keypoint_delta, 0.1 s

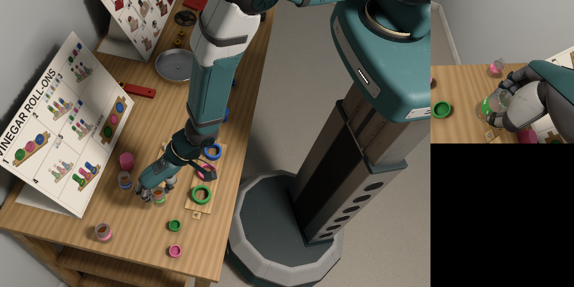R -77 870 408, -1 100 0, -92 0 -38, 29, tips 15 25 124, 24 69 125, 7 68 125. Base. Camera 987, 7 84 54, 100 -8 0

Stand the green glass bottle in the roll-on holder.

R538476517487501495514501507t502519495i498488497m499492497 B500500500
